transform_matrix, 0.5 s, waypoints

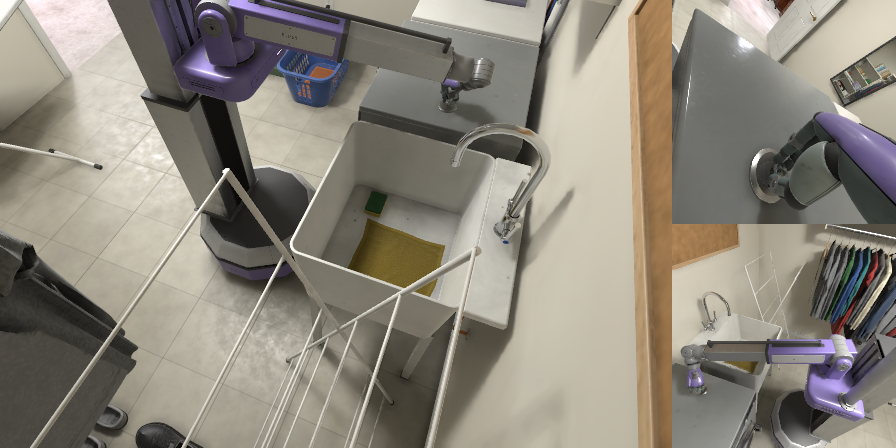R 711 275 327, 9 15 -98, -74 67 4, 13, tips 15 31 122, 21 58 122, 4 58 123, -12 52 119, -28 54 107. Camera 754 -923 1261, -20 51 -84, 93 36 0
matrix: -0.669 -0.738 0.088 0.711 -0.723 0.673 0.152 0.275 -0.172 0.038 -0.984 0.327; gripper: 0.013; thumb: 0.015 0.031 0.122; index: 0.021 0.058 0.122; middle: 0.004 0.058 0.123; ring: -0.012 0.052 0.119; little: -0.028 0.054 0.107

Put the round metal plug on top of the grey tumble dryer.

matrix: -0.669 -0.738 0.088 0.711 -0.723 0.674 0.153 0.275 -0.172 0.038 -0.984 0.331; gripper: 0.015; thumb: 0.015 0.030 0.122; index: 0.021 0.059 0.122; middle: 0.004 0.059 0.123; ring: -0.012 0.053 0.119; little: -0.028 0.055 0.107
